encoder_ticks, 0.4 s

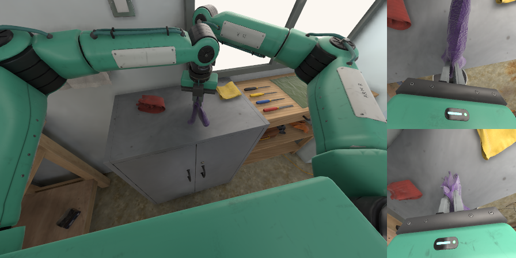R joints 102 32 -89 82 -79 96 70, 663 -160 1058, 1 6 -100, -31 -95 -6, 11. L joints 106 4 -90 94 96 -89 71, 516 -115 1046, 17 -1 -98, -32 -95 -5, 10. Torso joints 578. Base. Head -12 50. Camera 131 -18 1365, 62 -13 -77, -21 -98 0
3204,2409,1040,2985,1144,3138,2842,11,3258,2093,1018,3118,3141,1036,2859,10,578,0,0,2048,1911,2618

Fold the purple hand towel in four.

3215,2420,1031,2946,1108,3097,2972,8,3245,2121,1010,3075,3084,1060,2602,7,579,0,0,2048,1911,2618
